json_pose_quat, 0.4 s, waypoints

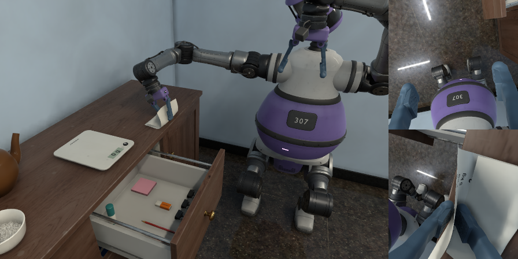R 407 -516 240, 1 44 -90, 0 -90 -44, 2. L 442 -50 510, 0 0 -100, 0 -100 0, 100. Camera 1236 -69 753, -79 -32 -52, -37 93 0
{"right": {"position": [0.407, -0.516, 0.240], "rotation": [0.226, -0.974, 0.003, -0.004], "gripper": 0.002}, "left": {"position": [0.442, -0.050, 0.510], "rotation": [0.001, 1.000, 0.000, 0.000], "gripper": 0.100}}

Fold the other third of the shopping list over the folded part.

{"right": {"position": [0.408, -0.525, 0.238], "rotation": [0.411, -0.911, 0.004, -0.001], "gripper": 0.005}, "left": {"position": [0.442, -0.051, 0.510], "rotation": [0.000, 1.000, 0.000, 0.000]}}
